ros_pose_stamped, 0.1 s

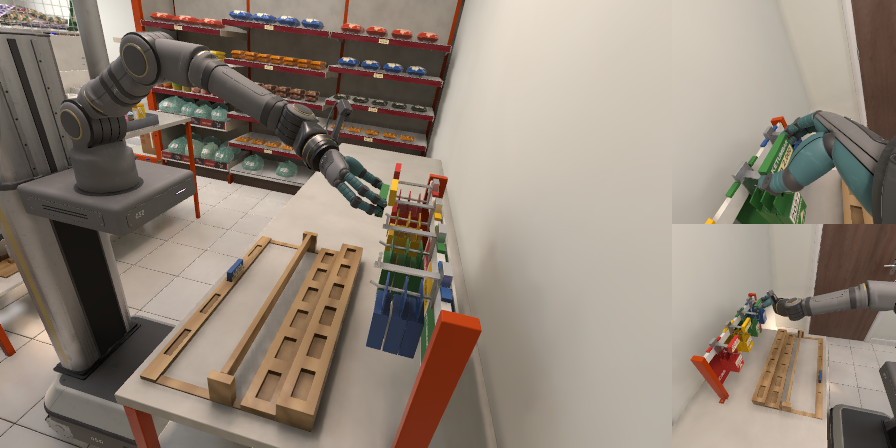R 751 -158 1116, 93 0 -37, 0 -100 0, 55, tips 13 6 104, 18 73 106, 4 74 105. Base. Camera 767 -629 1313, -15 86 -48, 97 23 11
pose: {position: {x: 0.7511, y: -0.1582, z: 1.1164}, orientation: {x: -0.829, y: 0.000, z: -0.559, w: 0.001}}
gripper: {position: 0.0552}
thumb: {thumb_x: 0.0126, thumb_y: 0.0059, thumb_z: 0.1044}
index: {index_x: 0.0180, index_y: 0.0735, index_z: 0.1055}
middle: {middle_x: 0.0036, middle_y: 0.0738, middle_z: 0.1049}
base: {forward: 0.0000, left: 0.0000, turn_left: 0.000}

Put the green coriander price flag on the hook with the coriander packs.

pose: {position: {x: 0.7657, y: -0.1586, z: 1.1109}, orientation: {x: -0.828, y: 0.000, z: -0.561, w: 0.001}}
gripper: {position: 0.0408}
thumb: {thumb_x: 0.0129, thumb_y: 0.0199, thumb_z: 0.1036}
index: {index_x: 0.0178, index_y: 0.0649, index_z: 0.1056}
middle: {middle_x: 0.0036, middle_y: 0.0673, middle_z: 0.1041}
